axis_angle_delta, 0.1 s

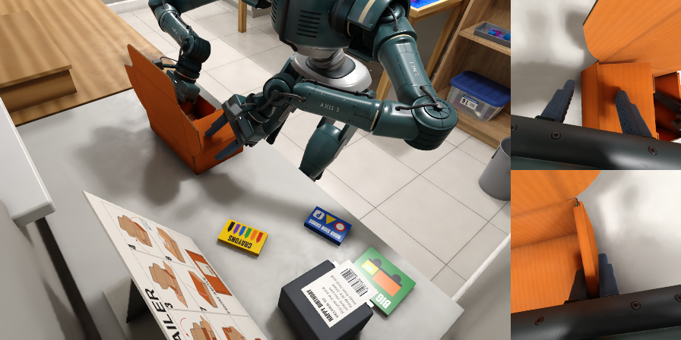R 480 -117 22, 54 -2 -84, -3 -100 0, 9. L 493 128 93, 51 -43 -74, -25 -90 35, 56. Base. Camera 861 638 653, -49 -49 -72, -74 67 5

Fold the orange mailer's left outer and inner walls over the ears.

right position: 0.0 0.2 -0.2; rotation: 0.09 -0.90 0.42 0.8; gripper: 0.8
left position: -0.1 -2.6 -1.1; rotation: 0.82 0.07 0.57 3.5; gripper: 5.6
base: 0.0 0.0 0.0
